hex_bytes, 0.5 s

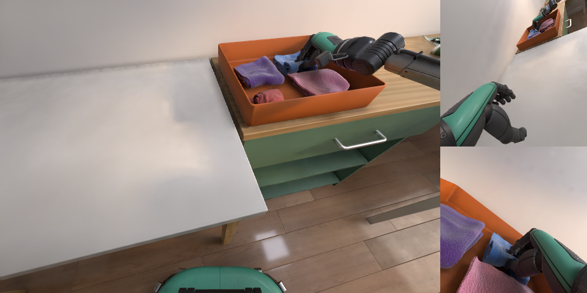R 274 253 542, -13 83 55, -19 -56 80, 4, tips 15 35 125, 22 54 127, 1 53 126, -13 49 122, -28 49 110. L -470 158 170, 9 99 12, -55 15 -82, 66, tips 15 -6 124, 21 -88 125, 4 -88 125, -12 -88 121, -27 -88 110. Base. Head 0 32. Camera 1089, 0 80 60, 100 0 0

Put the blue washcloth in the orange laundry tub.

7EC8458357C78317B6FF2800800800800800800800800800800800800800800800800800800800800800508800800800800800800800800800800800800800800800800800800800800
